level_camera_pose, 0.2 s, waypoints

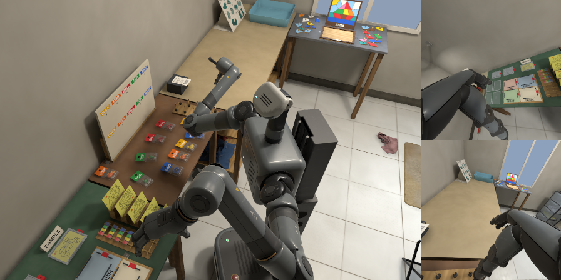R 86 1047 1530, -28 92 26, 66 0 75, 96, tips 17 -13 122, 29 106 123, 6 107 125, -18 107 121. L -110 743 379, 0 100 0, 99 0 15, 96, tips 17 13 122, 29 -106 123, 6 -107 125, -18 -107 121. Base. Camera 2098, 1 71 70, 100 -1 0
R521762632472592526566500575096t500500500i500500500m500500500r500500500 L473686345500600500599500515096t500500500i500500500m500500500r500500500 B500500500

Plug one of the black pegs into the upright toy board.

hold
